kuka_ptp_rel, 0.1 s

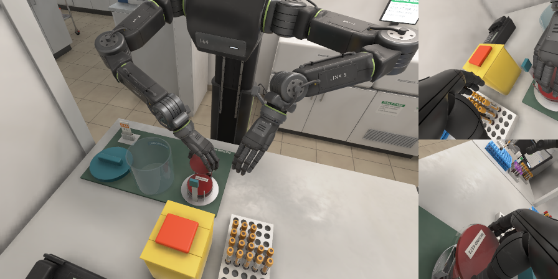R joints 74 17 -96 87 86 -39 -23, 481 97 119, 8 5 -100, 4 100 6, 81, tips 12 -7 104, 18 88 105, 3 86 105, -10 79 102, -23 82 89. L joints 97 70 -105 122 62 -52 45, 492 238 227, 0 -1 -100, -95 30 0, 81, tips 13 20 98, 18 -98 99, 3 -99 100, -11 -99 97, -23 -95 80. Torso joints 818. Base. Camera 912 297 711, -64 -27 -72, -40 91 2

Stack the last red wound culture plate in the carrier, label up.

R: PTP_REL {A1 -0.70, A2 -1.06, A3 0.46, A4 -2.56, A5 1.16, A6 -0.18, A7 -6.22}
R: GRIP(66.4)
